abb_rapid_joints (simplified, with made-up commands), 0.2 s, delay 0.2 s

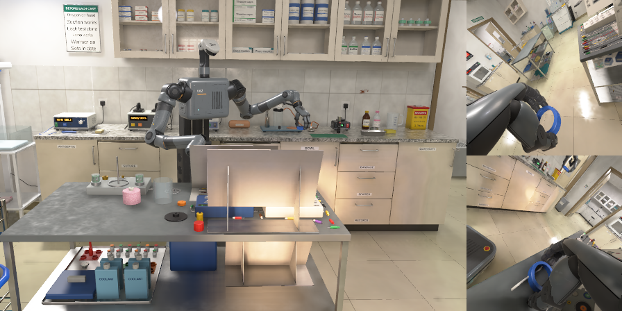R joints 5 28 -19 105 61 -82 -62, 452 -154 18, 0 0 -100, 3 100 0, 69, tips 17 4 124, 27 90 125, 6 90 124, -13 40 66. L joints -39 36 56 126 69 -80 -11, 270 598 238, -1 0 -100, -99 -16 1, 50, tips 17 -13 123, 27 -80 124, 6 -79 124, -14 -43 56. Torso joints 768. Base. Camera 2237 -1049 656, -84 49 -24, 50 87 2
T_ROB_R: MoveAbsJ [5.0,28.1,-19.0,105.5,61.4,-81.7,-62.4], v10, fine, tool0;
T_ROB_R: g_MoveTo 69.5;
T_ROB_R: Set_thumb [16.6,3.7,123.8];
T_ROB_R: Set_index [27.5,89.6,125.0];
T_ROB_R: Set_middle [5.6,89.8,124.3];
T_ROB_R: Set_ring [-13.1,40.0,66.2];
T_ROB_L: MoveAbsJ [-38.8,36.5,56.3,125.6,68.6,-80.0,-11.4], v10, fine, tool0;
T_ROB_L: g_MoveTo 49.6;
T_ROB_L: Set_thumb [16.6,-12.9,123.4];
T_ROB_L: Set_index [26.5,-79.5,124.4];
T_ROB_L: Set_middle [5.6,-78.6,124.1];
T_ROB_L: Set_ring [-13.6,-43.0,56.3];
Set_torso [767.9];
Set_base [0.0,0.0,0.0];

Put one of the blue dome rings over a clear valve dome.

T_ROB_R: MoveAbsJ [5.0,28.1,-19.0,105.6,61.4,-81.7,-62.4], v10, fine, tool0;
T_ROB_R: g_MoveTo 61.3;
T_ROB_R: Set_thumb [16.6,7.7,123.8];
T_ROB_R: Set_index [27.5,86.6,125.0];
T_ROB_R: Set_middle [5.6,84.8,124.3];
T_ROB_R: Set_ring [-13.3,40.1,65.5];
T_ROB_L: g_MoveTo 34.6;
T_ROB_L: Set_thumb [17.7,-30.0,121.3];
T_ROB_L: Set_index [27.5,-71.6,123.8];
T_ROB_L: Set_middle [4.6,-70.7,122.2];
T_ROB_L: Set_ring [-13.5,-43.0,56.2];
Set_base [0.1,0.0,0.0];
